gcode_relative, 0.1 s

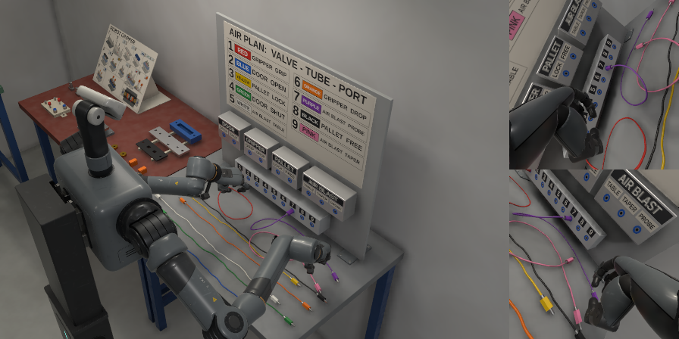R 555 -327 95, 7 -2 -100, 92 39 5, 9, tips 18 28 107, 26 64 109, 6 44 75, -13 40 67. L 536 83 140, 28 29 -91, -88 46 -12, 8, tips 17 -29 107, 25 -63 109, 6 -44 75, -13 -40 67. Base. Camera -334 -1164 1485, 47 61 -63, 79 -61 0

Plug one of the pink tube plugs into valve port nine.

T1 G91 G1 X7.5 Y13.1 Z-5.0 A-0.6 B-0.9 C6.6 S9.3
T2 G91 G1 X-5.4 Y23.3 Z-6.1 A-1.8 B1.0 C4.5 S8.2
